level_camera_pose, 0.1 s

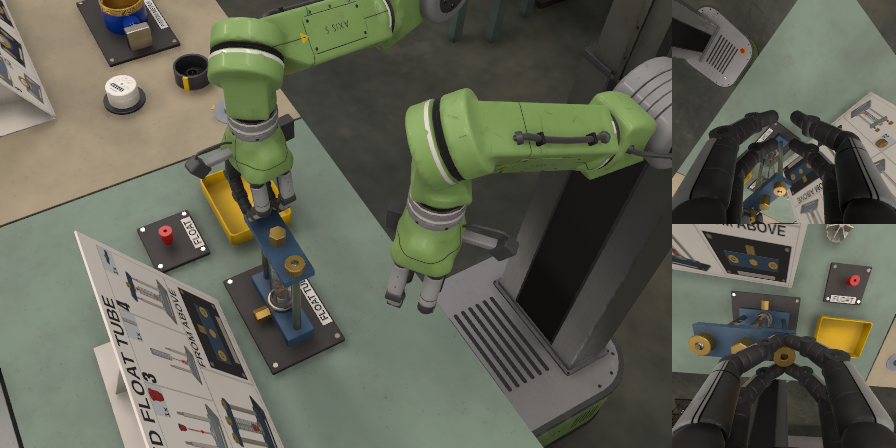R -82 757 616, 0 100 1, -58 0 81, 0, tips 19 -6 147, 18 7 147, -18 7 147, -18 -6 147. L 115 723 464, -1 100 0, -37 -1 -93, 12, tips 18 14 146, 18 -14 146, -18 -14 146, -18 14 146. Base. Camera 962, 2 79 61, 100 -2 0
R479689404500600501442500581000t500500500i500500500m500500500r500500500 L529681366499600500463499407012t500500500i500500500m500500500r500500500 B500500500

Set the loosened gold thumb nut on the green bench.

R480684404501600500441500581000t500503499i500496498m500496498r500505498 L523680369499600500427500431012
